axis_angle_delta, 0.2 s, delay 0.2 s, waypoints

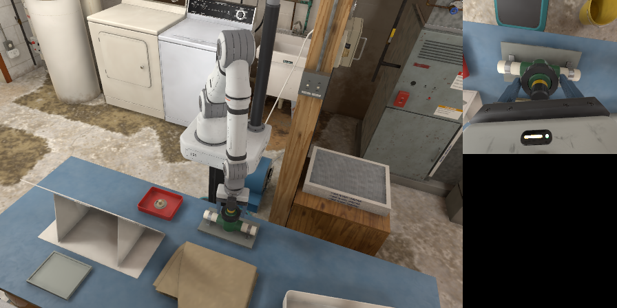R 354 198 102, 0 0 -100, -21 98 0, 81. Base. Camera 1064 395 1013, -73 -22 -65, -35 94 7

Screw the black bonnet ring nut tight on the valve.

position: 0.0 0.0 -0.1; rotation: 0.02 -0.04 1.00 10.0; gripper: 5.8
base: 0.0 0.0 0.0
